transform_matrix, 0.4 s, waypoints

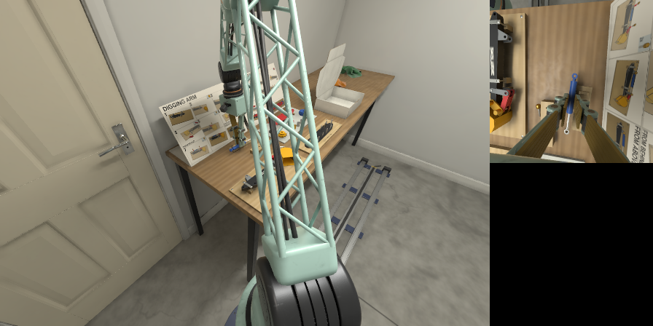R 603 -466 57, -14 1 -99, 98 -10 -14, 16. Base. Head -49 42. Camera 35 147 659, 49 -56 -67, -75 -66 0
matrix: 0.096 0.985 -0.144 0.603 0.995 -0.096 0.008 -0.466 -0.006 -0.145 -0.989 0.057; gripper: 0.016
base: 0.000 0.000 0.000
head: -0.856 0.733

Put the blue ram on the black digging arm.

matrix: 0.085 0.984 -0.157 0.484 0.996 -0.083 0.023 -0.376 0.009 -0.158 -0.987 0.073; gripper: 0.000
